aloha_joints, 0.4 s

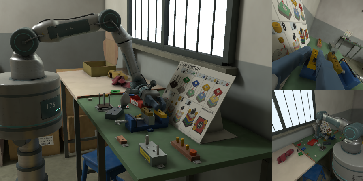R joints -37 71 91 -93 79 -25, 642 153 82, 67 -72 -17, -71 -69 12, 22. Torso joints 246. Base. Camera 1056 -1119 509, -37 89 -25, 92 38 1
[-0.642, 1.235, 1.586, -1.624, 1.378, -0.440, 0.24, 0.246, 0.000, 0.000, 0.000]

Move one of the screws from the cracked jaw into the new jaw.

[-0.641, 1.197, 1.622, -1.626, 1.377, -0.440, 0.24, 0.246, 0.000, 0.000, 0.000]
